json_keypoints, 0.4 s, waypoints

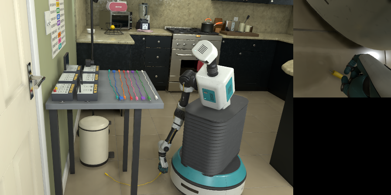R 155 -347 36, 21 -46 -86, 0 88 -47, 0, tips 14 58 110, 16 76 108, 6 44 74, -10 40 65, -21 39 58. Base. Camera 1705 664 1338, -75 -57 -34, -62 78 6
{"arm": {"points": [129.8, -292.3, 139.4, 154.6, -356.1, 40.3, 154.6, -338.4, 31.0], "thumb": [14.1, 57.5, 110.2], "index": [16.3, 76.4, 107.7], "middle": [6.1, 43.8, 74.1], "ring": [-9.8, 39.8, 64.7], "little": [-21.5, 39.1, 58.4]}, "base": [0.0, 0.0, 0.000]}

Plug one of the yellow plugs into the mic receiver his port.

{"arm": {"points": [136.2, -298.6, 137.0, 155.3, -358.7, 34.4, 154.4, -340.8, 25.7], "thumb": [12.1, 56.5, 113.2], "index": [16.2, 76.5, 107.6], "middle": [6.0, 43.7, 74.2], "ring": [-9.8, 39.9, 64.6], "little": [-21.3, 39.1, 58.4]}, "base": [0.3, 0.1, -0.001]}
